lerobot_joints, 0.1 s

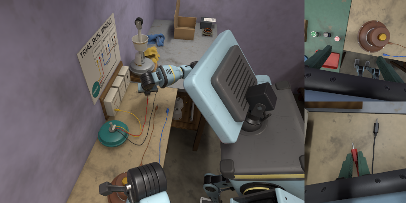R joints 102 50 -72 89 51 -102 105, 590 -425 59, 15 -45 -88, -95 -30 0, 14. L joints 149 61 -87 115 104 -102 55, 453 295 298, 25 0 -97, -1 -100 0, 110. Torso joints 379. Base. Camera 346 452 922, 16 -67 -72, -98 -22 -2
{"right_j1.pos": 101.5, "right_j2.pos": 50.3, "right_j3.pos": -72.3, "right_j4.pos": 88.9, "right_j5.pos": 51.3, "right_j6.pos": -102.1, "right_j7.pos": 104.9, "right_grip.pos": 13, "left_j1.pos": 148.9, "left_j2.pos": 60.5, "left_j3.pos": -87.0, "left_j4.pos": 114.9, "left_j5.pos": 103.9, "left_j6.pos": -101.6, "left_j7.pos": 55.3, "left_grip.pos": 100, "t1.pos": 378.5, "forward.pos": 0.0, "left.pos": 0.0, "turn_left.pos": 0.0}

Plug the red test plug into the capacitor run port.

{"right_j1.pos": 103.2, "right_j2.pos": 50.1, "right_j3.pos": -71.8, "right_j4.pos": 92.2, "right_j5.pos": 52.0, "right_j6.pos": -101.8, "right_j7.pos": 98.7, "right_grip.pos": 0, "left_j1.pos": 148.9, "left_j2.pos": 60.5, "left_j3.pos": -87.0, "left_j4.pos": 114.9, "left_j5.pos": 103.9, "left_j6.pos": -101.7, "left_j7.pos": 55.3, "left_grip.pos": 100, "t1.pos": 378.5, "forward.pos": 0.0, "left.pos": 0.0, "turn_left.pos": 0.0}
